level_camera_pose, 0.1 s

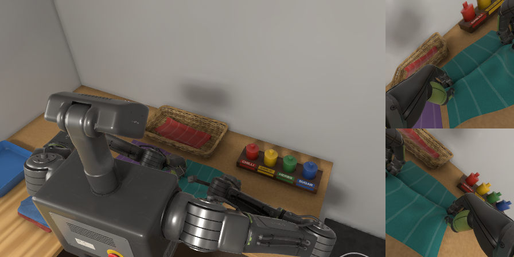R 71 957 699, -2 100 8, 42 -6 91, 0, tips 16 43 122, 20 57 125, 4 59 124, -13 55 121, -28 56 110. L -98 957 792, 5 100 0, -54 2 -84, 6, tips 16 -42 121, 20 -60 124, 4 -66 124, -13 -62 122, -28 -64 109. Base. Camera 971, -3 66 75, 100 5 0
R518739425498600508542494591000t500500500i500500500m500500500r500500500l500500500 L475739448505600500446502416006t500500500i500500500m500500500r500500500l500500500 B500500500

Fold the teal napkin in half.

R518740425497600507542494591000t502516493i500491497m500496499 L475740448505600499446502416018t499515504i501493502m500500501r500495500l500495500
